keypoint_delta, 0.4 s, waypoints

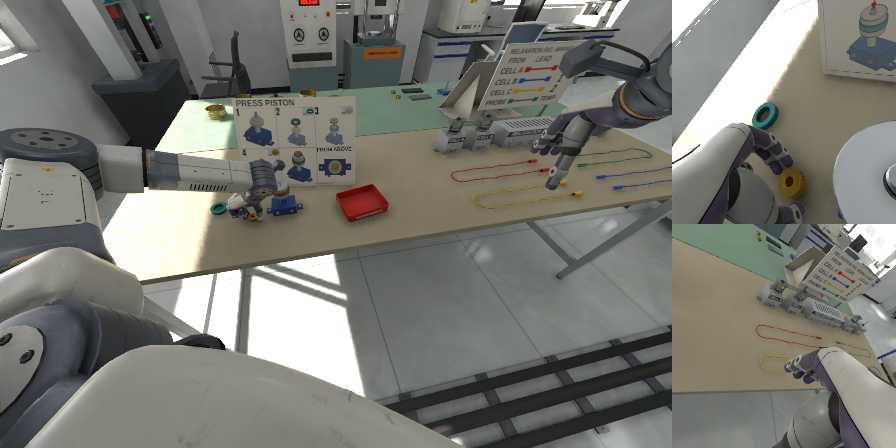R 384 236 353, 0 100 0, 37 0 93, 96, tips 15 -12 123, 21 106 124, 4 106 125, -13 107 122, -28 104 102. L -274 535 500, 0 100 0, 92 0 -40, 38, tips 15 -21 124, 24 -73 125, 6 -73 125, -10 -40 66, -22 -40 59. Head 22 49. Camera 1374, 0 75 66, 100 0 0

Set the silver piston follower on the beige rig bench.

R500500500500500500500500500 L503452502519500484482500516t500512500i500488500m500488500r500500499l500500500
